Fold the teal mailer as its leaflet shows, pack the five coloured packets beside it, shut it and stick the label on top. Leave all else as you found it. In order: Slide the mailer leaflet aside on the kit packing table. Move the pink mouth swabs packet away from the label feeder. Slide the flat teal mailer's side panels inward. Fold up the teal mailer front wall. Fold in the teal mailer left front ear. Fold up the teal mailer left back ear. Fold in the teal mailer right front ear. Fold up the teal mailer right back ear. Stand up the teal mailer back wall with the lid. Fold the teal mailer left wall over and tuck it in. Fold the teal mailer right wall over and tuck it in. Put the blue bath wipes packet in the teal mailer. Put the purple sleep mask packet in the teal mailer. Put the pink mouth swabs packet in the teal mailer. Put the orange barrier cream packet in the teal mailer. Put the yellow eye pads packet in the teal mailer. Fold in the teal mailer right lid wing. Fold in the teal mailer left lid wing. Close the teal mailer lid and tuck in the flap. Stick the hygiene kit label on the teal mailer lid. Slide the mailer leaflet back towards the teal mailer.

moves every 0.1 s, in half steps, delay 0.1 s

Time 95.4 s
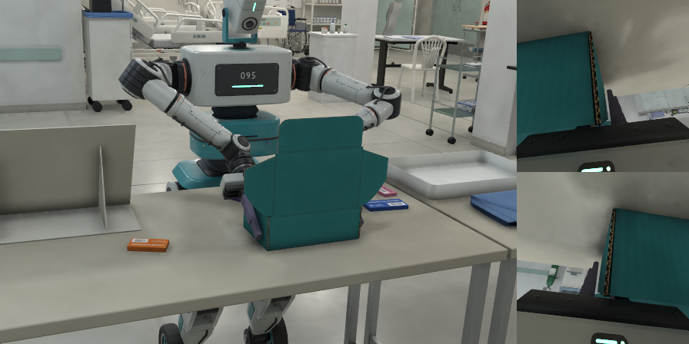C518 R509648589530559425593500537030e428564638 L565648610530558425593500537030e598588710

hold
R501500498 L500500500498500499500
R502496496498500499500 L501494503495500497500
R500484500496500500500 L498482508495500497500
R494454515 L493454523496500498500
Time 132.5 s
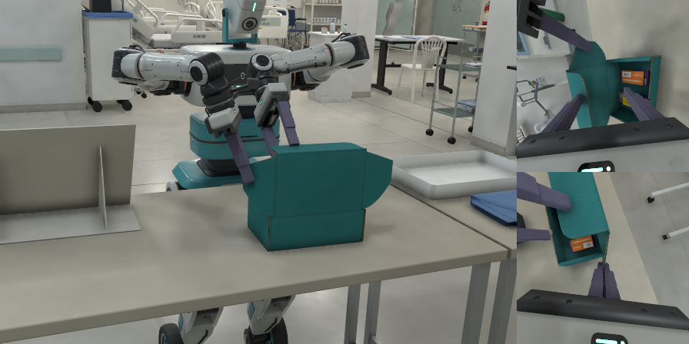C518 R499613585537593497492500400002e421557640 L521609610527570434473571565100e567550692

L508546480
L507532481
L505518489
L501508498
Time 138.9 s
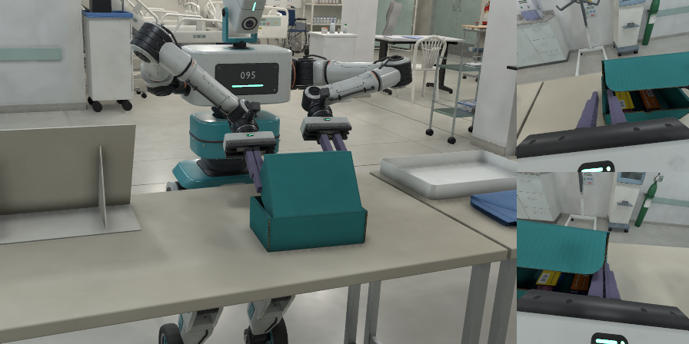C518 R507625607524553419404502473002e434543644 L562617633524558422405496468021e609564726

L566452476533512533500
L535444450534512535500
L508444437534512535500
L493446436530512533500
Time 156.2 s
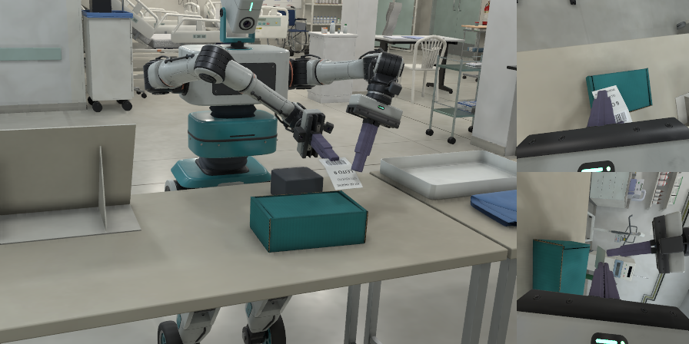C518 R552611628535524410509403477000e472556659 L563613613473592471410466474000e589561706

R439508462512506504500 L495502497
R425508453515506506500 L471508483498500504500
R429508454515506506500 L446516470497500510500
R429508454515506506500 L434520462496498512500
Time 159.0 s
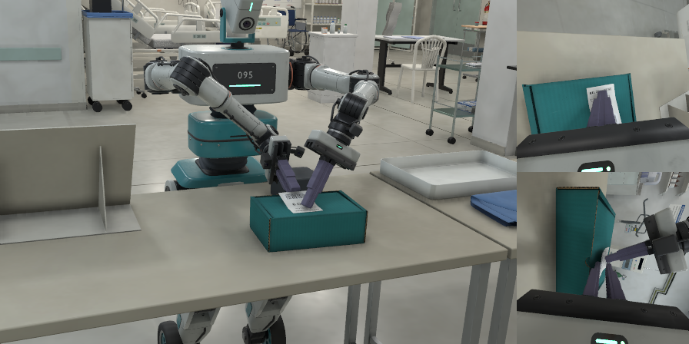C518 R527631618528530409509405471008e458564649 L533633601459584465418449475000e578575697

R480492544502500501540 L500514500
R458484533502500501540 L500502500
R437474504500500500540 L498490504
R417466478498500499540 L494488521
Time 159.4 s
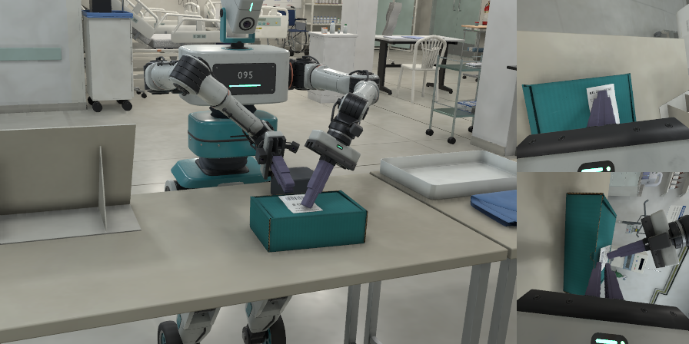C518 R521628625528532409509405470008e453560648 L533632601459585466417450474000e578575697

R406460465498500499540 L487494538
R403460461500502500525 L492512529
R401460460 L496524512
R400460458e379452512 L500520500
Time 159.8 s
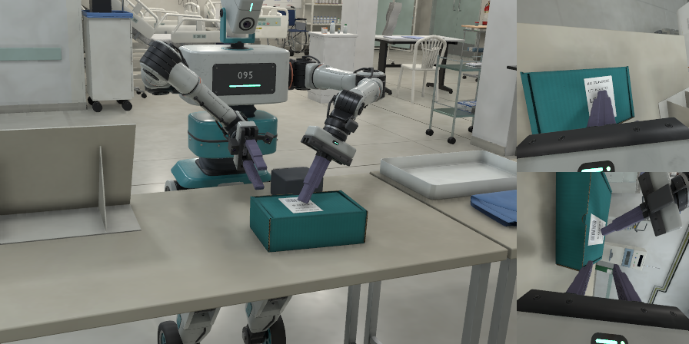C518 R500620618529531409509405470048e430550646 L531633606459585465417450474000e584574700

R407464461499500502500e386454525 L500514500
R445478476e429472520 L500502500
R482494491e478492507 L500490504
L494488521
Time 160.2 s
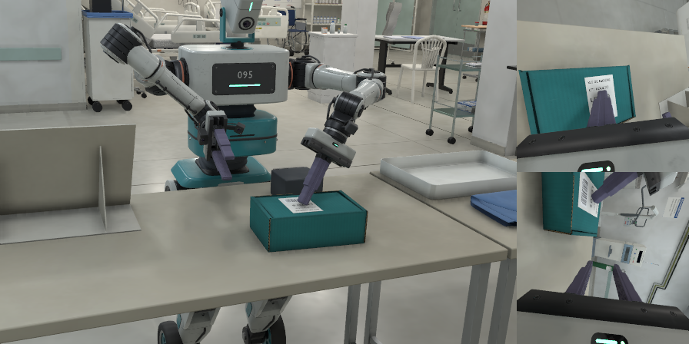C518 R485613611529531409509405471050e413544649 L531632606459585466417450474000e584574701

L488494537
L490512529
L496526512
L500522500
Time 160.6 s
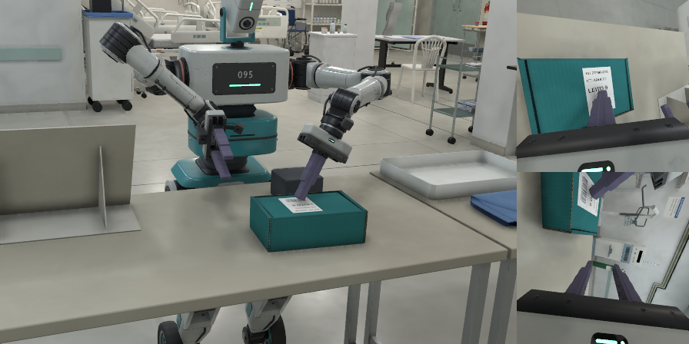C518 R485613611528531409510405471050e414544649 L529633612459585465417450474000e588573704

L500514500
L500502500
L501490503
L494488520
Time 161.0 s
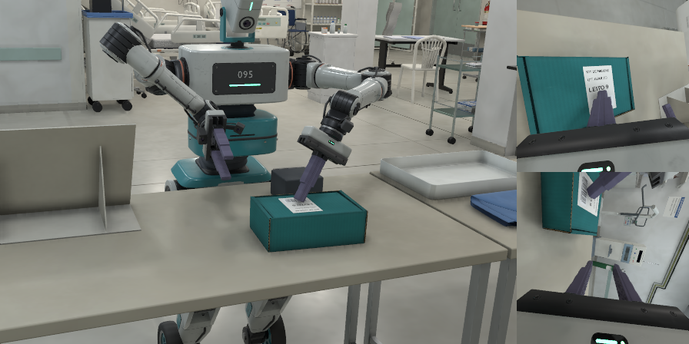C518 R485614611528531409510405471050e414544649 L529633612459585466417450474000e588573704

L489494535
L493512528
L497524510
L500520500
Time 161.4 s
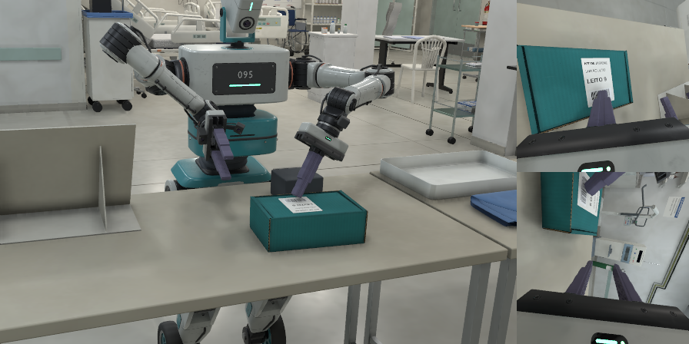C518 R485613611528531409510405471050e414544649 L528633617459585466417450474000e591572707

L500510500
L502480501e498482499
L506448501501500498540e499466502
L523430507500500500540
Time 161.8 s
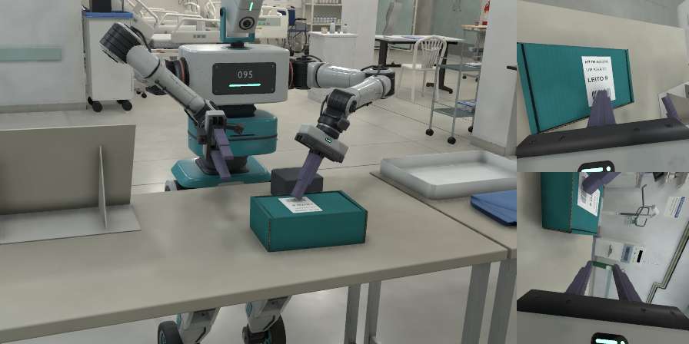C518 R485614611528531409510405471050e414544649 L528630617459585466417450474000e591569707

L546440519500500500540
L572458530500500500540
L589468537500500500540
L596472540500502500538
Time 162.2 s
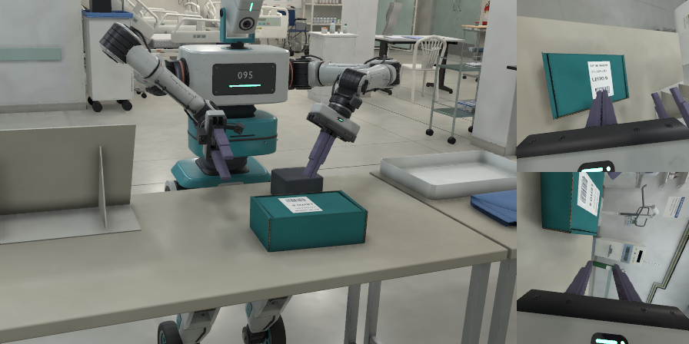C518 R485613611528531409510405471050e413544649 L540619622460585465417450474023e599566716

L596472540
L596474540502500501500
L596474540
L597474539
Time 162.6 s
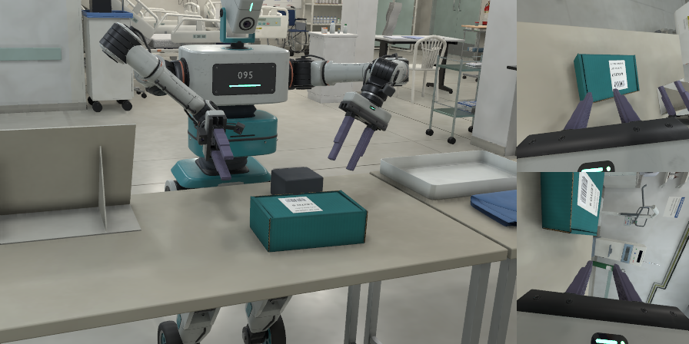C518 R485613611528531409510405471050e413544649 L561612631459585465417450475050e607566729

L589474537
L555486524
L519496507
hold
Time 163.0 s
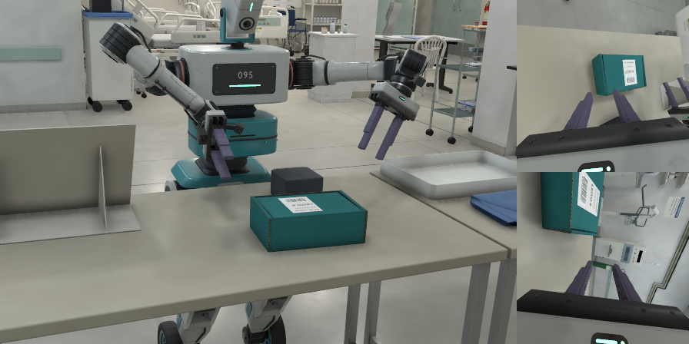C518 R485613611528531409510405471050e413544649 L576608638459584465417450475050e610566734

hold
hold
hold
R499500502
hold
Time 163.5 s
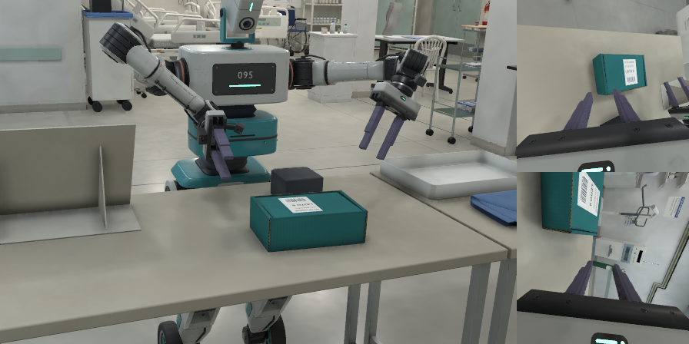C518 R485613611528531409510405471050e414544649 L576608638459585466417450474050e610566734

hold
hold
R500496500 L500496500e500488504
R500484500e502484501 L500484500e499476502
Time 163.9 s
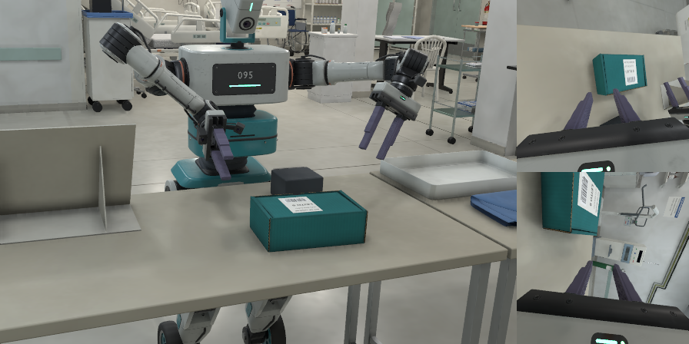C518 R485613611528531409510405471050e414544649 L576608638459585466417450474050e610565734

R499470502e500470500 L500468500e500468500
R499458502e497458501 L500456500e500460500
R500448500e494452504 L500448500e498454499
R500452500e496454503 L500452500e498456499
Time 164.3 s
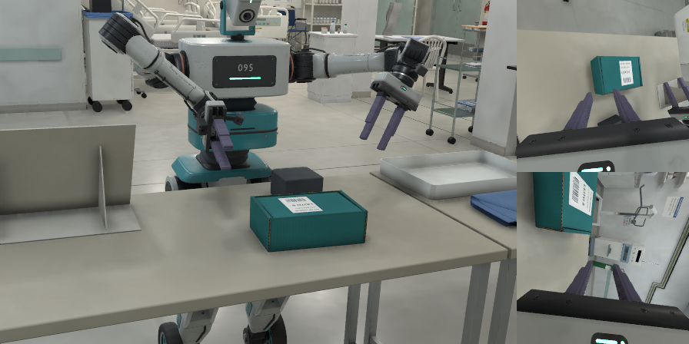C518 R485604612528531409510405471050e413535650 L576599638459585466417450474050e609556734

R500460500e500460500 L500462500e500462500
R500462500e503462499 L500464500e500462500
R501458498e500460500 L500460500e500460500
R502460501e501460498 L500460500e500458500
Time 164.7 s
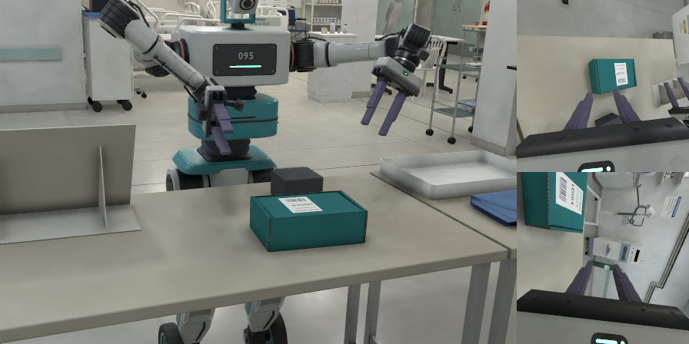C518 R485595611528531409510405471050e413526650 L576590638459585466417450474050e609548734

R500464500e504462497 L500464500e500460500
R500472500e507466495 L500472500e502464501
L500486500
hold
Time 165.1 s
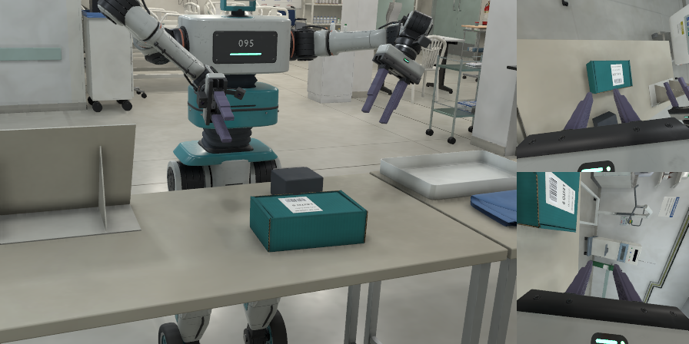C518 R485589612528531409509405471050e414519649 L576584638459585466417450474050e610541734

hold
hold
hold
R472508501529498504494e413500525
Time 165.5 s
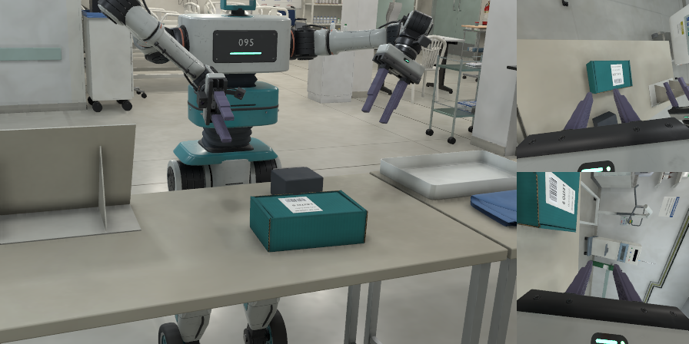C518 R485589612528531409510405471050e414520649 L576584638459585466417450474050e610541734

R445518506556496509500e337512551
R436516514565494509500e332530564
R440516516566494507500e372542560
R445514515564494506500e410544548
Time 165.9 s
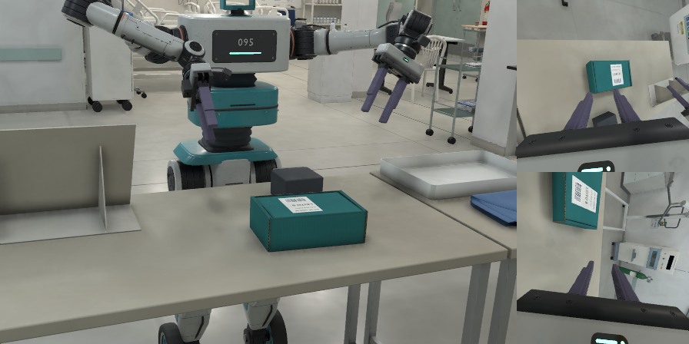C518 R472593614527569433516428433044e382525661 L576584638459585466417450474050e610541734

R444514516563492508500e447530533
R440514521567492510500
R439510523567492510500
R438508524567492510500
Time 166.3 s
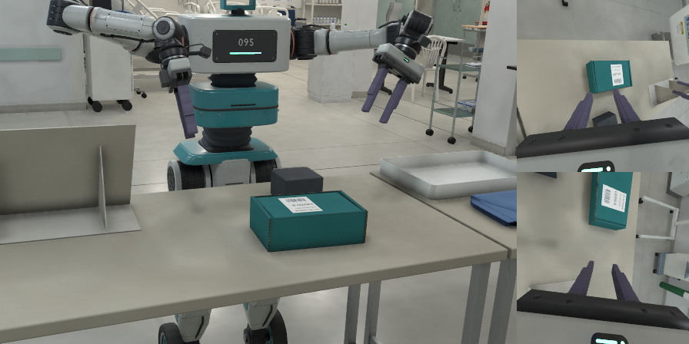C518 R459595617525594475524469408044e374530665 L576584638459585466417450474050e610541734

R435506525569494511500
R435504525569494511500
R436502523569492511500
R436500523569492511500
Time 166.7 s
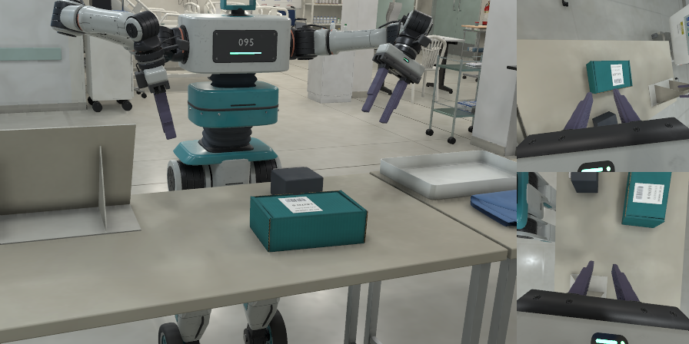C518 R445596622519595526529520406044e381530659 L576584638459585466417450474050e610541734

R437496522564494511500
R457496514543496509500
R484498505518498505500e525500486
hold
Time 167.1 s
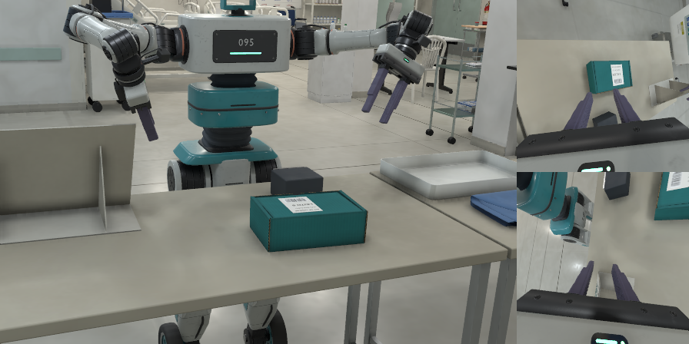C518 R436595625514582556530550419044e390533653 L576584637459585466417450474050e610541734

hold
R477504493499500502490
R456506484499500502480
R450506483500500500500
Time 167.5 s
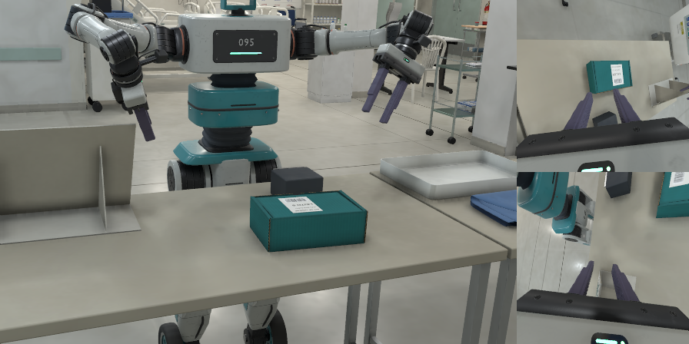C518 R432595623513582556530550419044e389533653 L576584638459585466417450474050e610541734

R455506486500500500472
R463504488
R471502490
R485500494
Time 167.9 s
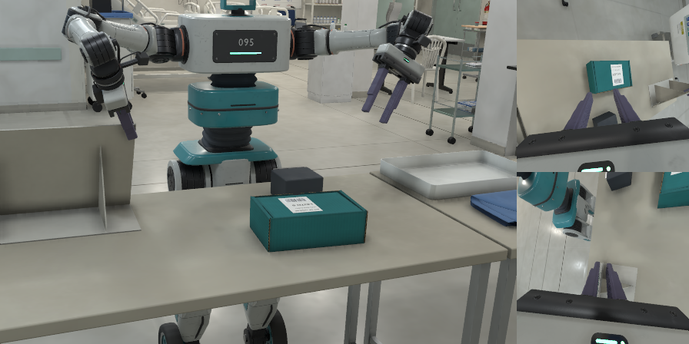C518 R424596621513582556530550419016e388535653 L576584638459585466417450474050e610541734

hold
R500500500
R500500500500500500484
hold
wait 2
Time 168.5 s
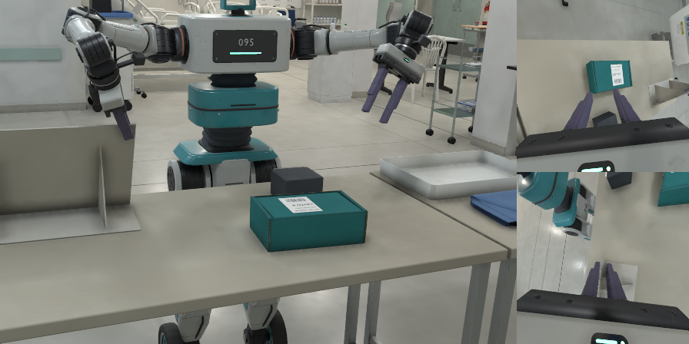C518 R423596621513582556530550419010e388535653 L576584638459585466417450474050e610541734

hold
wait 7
R506500501
R515500506
R532500512
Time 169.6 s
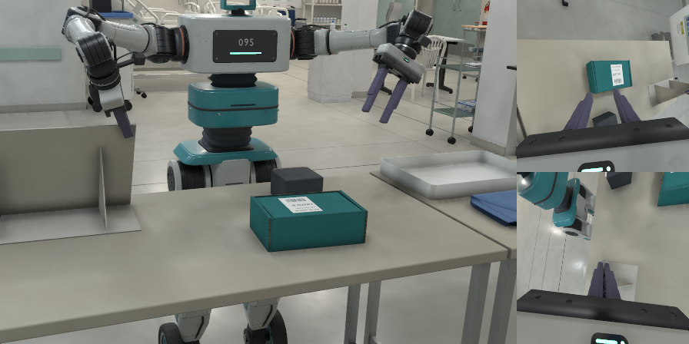C518 R424596621513582555530550419003e388534653 L576584638459585466417450474050e610541734

R545500518
R558500523e510486498
R569500528
R578500531
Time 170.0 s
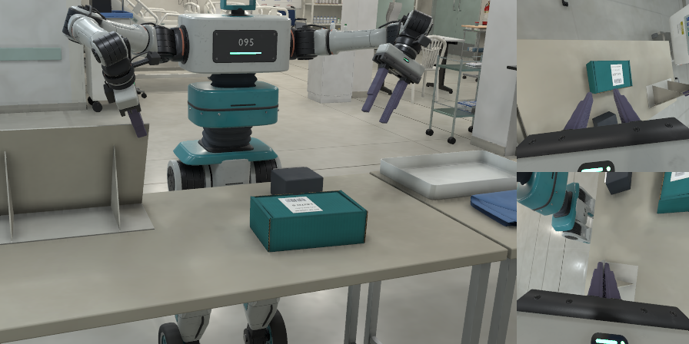C518 R434596625513582555530550419003e390532653 L576584638459585466417450474050e610541734

R586500533500498500500
R590500535
R594500537
R592500536e540486487
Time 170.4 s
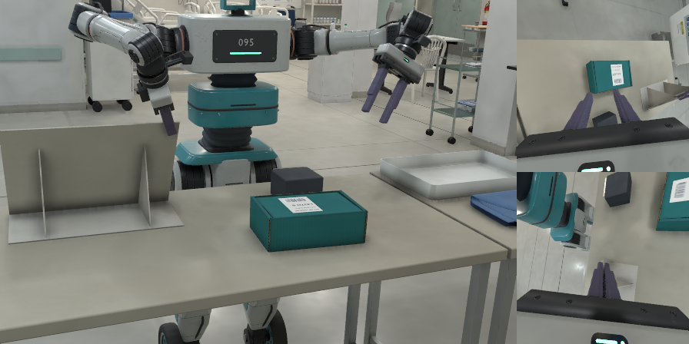C518 R453596633512582555530550419003e396531650 L576584638459585466417450474050e610541734

R587500536e542486488
R580500532e542490488
R573500529e541492490
R561500525
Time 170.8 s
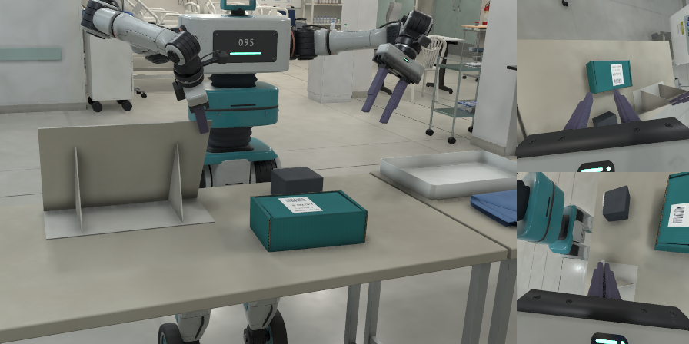C518 R472596640513582555530550419003e406529647 L576584638459585466417450474050e610541734

R550500521
R534500513
R521500506
R510500503
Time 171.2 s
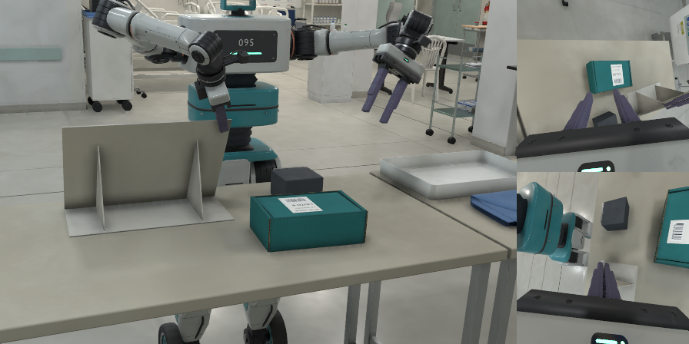C518 R481596644512582556530550419003e411528646 L576584638459585466417450474050e610541734

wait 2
R500500500500502500525
hold
R500500500500500500500
hold
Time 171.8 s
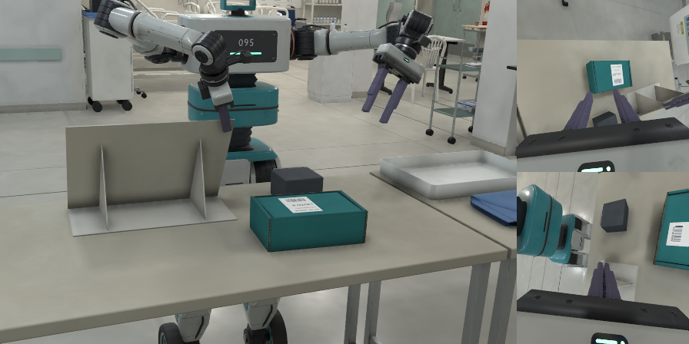C518 R482596644513582555530550419003e411528646 L576584638459585466417450474050e610541734

hold
hold
hold
hold
R498498499500500500506
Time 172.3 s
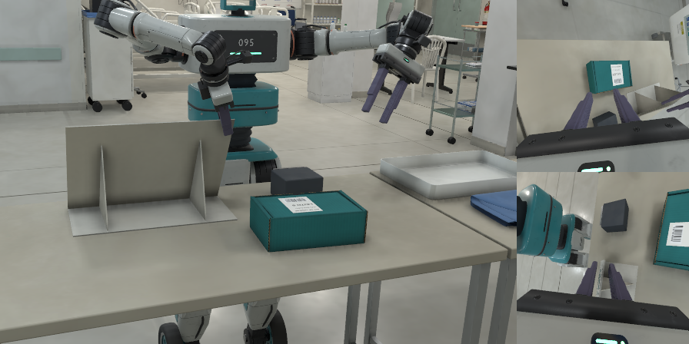C518 R482596644513582555530550419028e411528646 L576584638459585466417450474050e610541734

R497486489
R495470479500500500516
R495454470
R491444461500500500510
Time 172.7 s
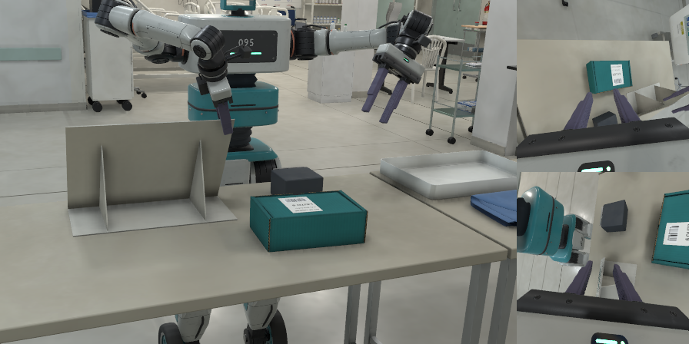C518 R481590640513582556530550419050e412527646 L576584638459585466417450474050e610541734

R484438452
R478440446
R484464465e520486501
R495488488
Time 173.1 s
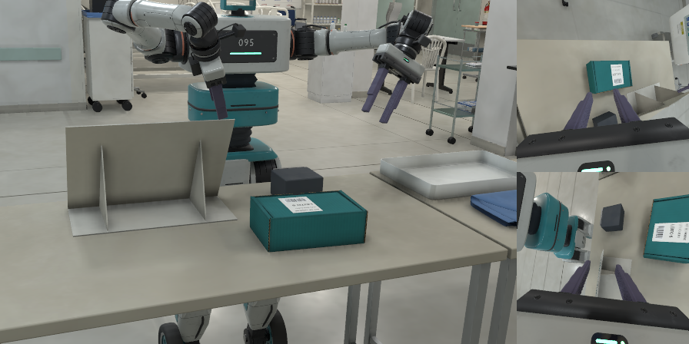C518 R478579631513582556530550419060e416524647 L576584637459585466417450474050e610541734

hold
hold
hold
hold
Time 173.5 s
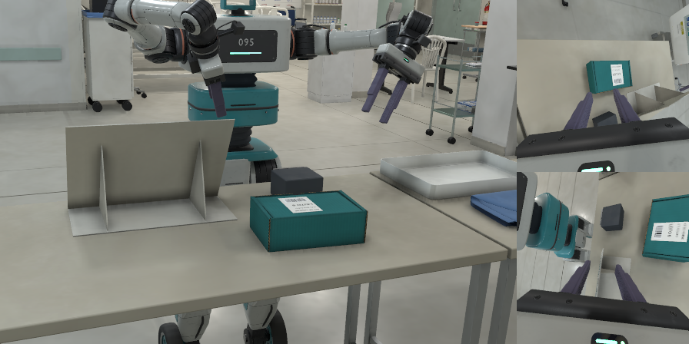C518 R477579630513582556530550419060e416524647 L576584638459585466417450474050e610541734

hold
hold
hold
hold
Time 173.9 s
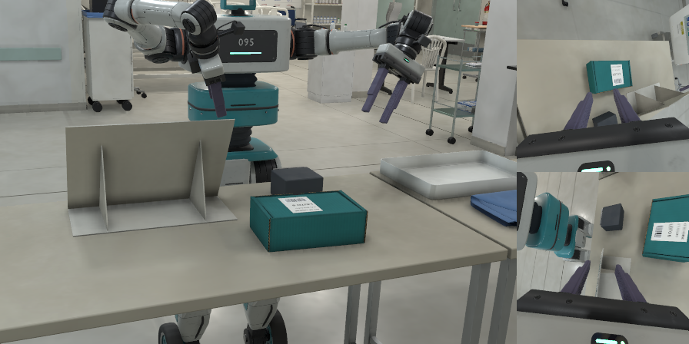C518 R477579630513582555530550419060e416524647 L576584638459585466417450474050e610541734

done
